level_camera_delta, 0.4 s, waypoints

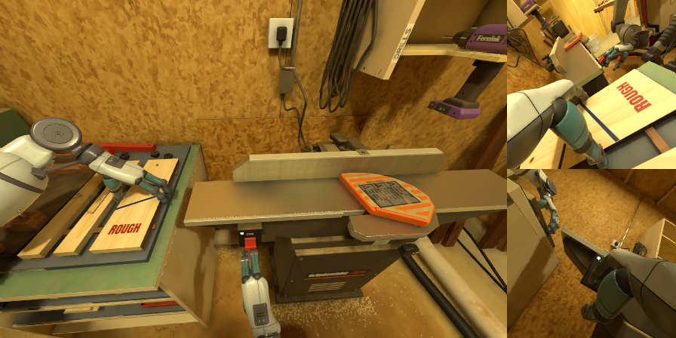R -14 576 214, -13 49 86, -8 -87 49, 50, tips 21 22 153, 30 93 155, 6 93 154. L -372 433 364, -1 100 0, -100 -1 -8, 119, tips 21 8 153, 30 -134 150, 6 -134 152. Base. Head 0 40. Camera 1259, 0 64 77, 100 0 0

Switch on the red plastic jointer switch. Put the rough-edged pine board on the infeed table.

R500498501499500500504t500500500i500500500m499507501 L500501500500500499487t501467504i499520505m500512502 B500500500 E500500
